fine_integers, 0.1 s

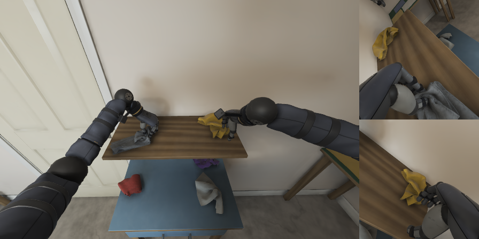R 561 -200 1243, 9 0 -100, 100 1 9, 55, tips 15 12 124, 21 82 125, 4 82 125, -12 82 121, -28 84 109. L 638 146 1150, 6 13 -99, -1 99 13, 5, tips 15 -29 125, 20 -49 125, 4 -49 127, -13 -47 121, -28 -49 110. Base. Head 0 38. Camera 137 -1 1637, 79 0 -62, 0 -100 0
56073,-19959,124298,21651,21921,958,5500,1474,1164,12449,2074,8169,12520,376,8158,12498,-1231,8218,12132,-2751,8407,10944,63774,14611,115035,-44,30700,1961,510,1465,-2886,12509,2027,-4891,12509,381,-4900,12658,-1286,-4724,12130,-2804,-4885,10966,0,0,0,-16,6641

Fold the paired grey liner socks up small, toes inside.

56022,-19893,124347,21645,21913,959,5477,1488,1171,12448,2079,8185,12521,380,8169,12559,-1228,8222,12128,-2827,8419,10925,63567,15168,116388,-703,30702,117,27,1615,-4909,11924,1979,-4142,12225,426,-4234,12331,-1274,-4765,12119,-2795,-4880,10966,-1,0,1,-4,6627
